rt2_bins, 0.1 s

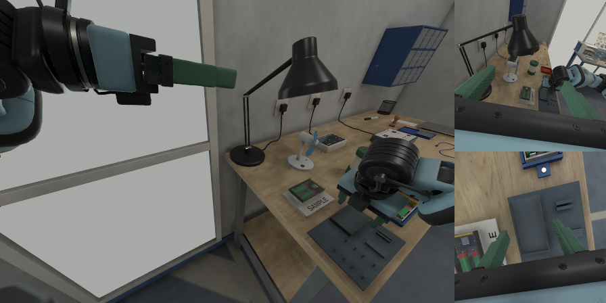R 554 -258 55, 24 -25 -94, -73 -68 -1, 73. L 442 117 395, 68 -71 -17, -72 -70 2, 110. Base. Camera 210 23 422, 81 21 -55, 26 -97 0

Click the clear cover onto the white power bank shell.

0 127 128 127 127 127 130 87 128 128 128 128 128 128 0 128 128 128
